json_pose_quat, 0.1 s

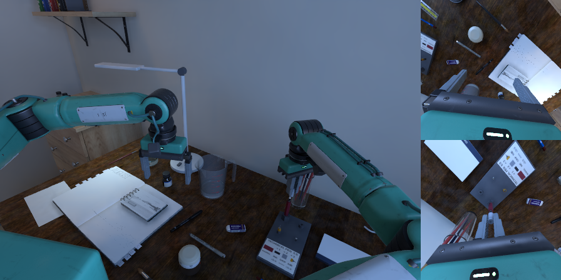R 628 -464 153, 1 0 -100, -55 84 0, 12. L 493 -96 250, 0 0 -100, 0 100 0, 110. Base. Camera 11 -314 650, 86 17 -48, 20 -98 1
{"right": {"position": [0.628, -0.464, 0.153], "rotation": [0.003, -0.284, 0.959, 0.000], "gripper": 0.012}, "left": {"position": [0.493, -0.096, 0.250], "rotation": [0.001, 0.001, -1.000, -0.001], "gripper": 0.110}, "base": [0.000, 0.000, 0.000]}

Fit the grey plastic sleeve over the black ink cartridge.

{"right": {"position": [0.631, -0.463, 0.149], "rotation": [0.006, -0.284, 0.959, -0.002], "gripper": 0.000}, "left": {"position": [0.492, -0.096, 0.251], "rotation": [0.001, 0.000, -1.000, -0.001]}, "base": [0.000, 0.000, 0.001]}
